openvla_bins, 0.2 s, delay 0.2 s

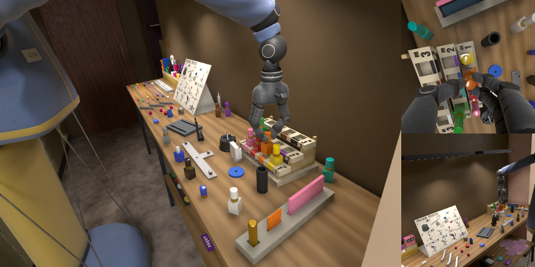R 225 0 754, 9 90 43, -99 14 -8, 8, tips 0 -15 175, 15 17 178, -15 13 177. Base. Camera 1323, -13 -89 -45

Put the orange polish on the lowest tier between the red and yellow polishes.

128 132 131 128 132 127 0 128 128 128 128 128 128 128 128 128 128 128 128
